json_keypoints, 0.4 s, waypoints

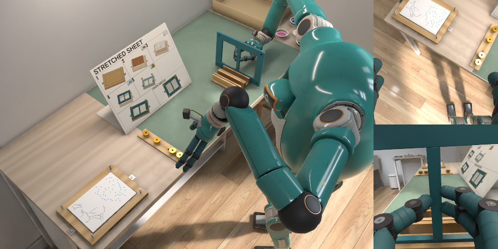R 259 -432 906, 57 82 0, 82 -57 0, 8, tips 0 -12 145, 12 13 146, -12 12 146. L 432 273 1133, 50 -5 -86, -12 -99 -1, 126, tips 0 75 145, 12 -74 147, -12 -75 146. Base. Camera 362 956 1990, 7 -66 -74, -100 -9 -2
{"right": {"points": [190.4, -530.9, 906.3, 247.6, -424.5, 906.0, 270.3, -440.3, 906.1], "thumb": [0.0, -12.3, 144.7], "index": [11.5, 12.5, 146.2], "middle": [-11.5, 12.5, 146.2]}, "left": {"points": [371.5, 279.1, 1236.2, 422.9, 200.1, 1132.1, 440.3, 345.1, 1133.1], "thumb": [0.0, 75.5, 145.1], "index": [11.5, -74.0, 146.9], "middle": [-11.5, -74.5, 146.1]}, "base": [0.0, 0.0, 0.000]}

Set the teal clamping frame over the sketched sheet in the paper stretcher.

{"right": {"points": [191.2, -528.9, 939.2, 252.5, -425.3, 937.3, 268.8, -436.9, 937.3], "thumb": [0.0, 16.1, 127.7], "index": [11.5, -10.3, 135.0], "middle": [-11.5, -10.4, 134.9]}, "left": {"points": [371.6, 279.1, 1236.2, 423.0, 200.0, 1132.1, 440.4, 345.1, 1133.1], "thumb": [0.0, 76.4, 145.2], "index": [11.5, -73.9, 147.0], "middle": [-11.5, -74.2, 146.3]}, "base": [0.2, 0.0, 0.000]}
